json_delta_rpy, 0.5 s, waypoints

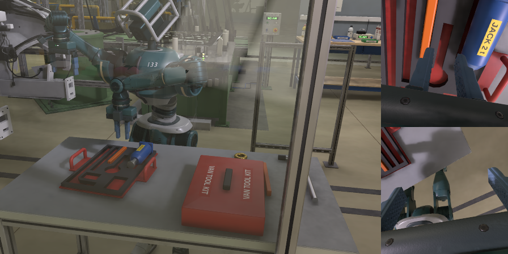R 349 -227 342, 0 0 -100, 0 -100 0, 110. L 372 74 117, 1 0 -100, -21 98 0, 28. Base. Camera 1366 865 641, -84 -41 -36, -45 89 2

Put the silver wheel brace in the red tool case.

{"right": {"position": {"x": 0.0, "y": 0.5, "z": 0.6}, "rotation": {"roll": -0.1, "pitch": 0.0, "yaw": 0.0}}, "left": {"position": {"x": 2.1, "y": 191.2, "z": 6.7}, "rotation": {"roll": -0.2, "pitch": 0.4, "yaw": 1.5}, "grip": 0.42}}
